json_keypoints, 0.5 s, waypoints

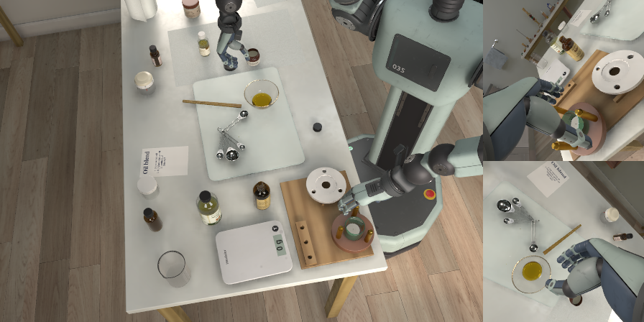R 299 -438 211, -28 49 -83, 50 -66 -56, 32, tips 13 17 104, 18 61 106, 3 61 105, -10 62 102. L 438 61 118, 1 -5 -100, -73 68 -5, 81, tips 13 9 103, 18 -88 105, 4 -87 106, -11 -81 104. Base. Camera 977 201 1196, -36 -37 -86, -63 78 -7
{"right": {"points": [332.6, -495.9, 310.3, 286.2, -420.4, 225.3, 312.3, -454.7, 196.4], "thumb": [12.7, 16.7, 104.2], "index": [17.6, 61.2, 105.6], "middle": [3.4, 61.4, 105.3], "ring": [-10.4, 62.2, 102.3]}, "left": {"points": [436.3, 67.7, 237.5, 401.2, 95.8, 115.4, 474.5, 27.1, 120.0], "thumb": [12.6, 9.4, 103.5], "index": [17.8, -88.3, 104.5], "middle": [3.6, -87.2, 105.8], "ring": [-11.2, -81.4, 104.0]}, "base": [0.0, 0.0, 0.000]}

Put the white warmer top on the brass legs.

{"right": {"points": [332.2, -495.4, 310.6, 285.8, -419.9, 225.7, 312.1, -454.3, 196.6], "thumb": [12.7, 16.0, 104.6], "index": [17.6, 61.5, 105.6], "middle": [3.4, 60.8, 104.8], "ring": [-10.4, 62.1, 102.3]}, "left": {"points": [436.0, 61.2, 238.0, 404.3, 86.1, 116.1, 470.8, 23.7, 120.2], "thumb": [12.6, -1.0, 104.4], "index": [17.5, -81.8, 105.5], "middle": [3.5, -82.5, 105.3], "ring": [-10.4, -80.3, 102.1]}, "base": [-0.3, -0.2, 0.000]}
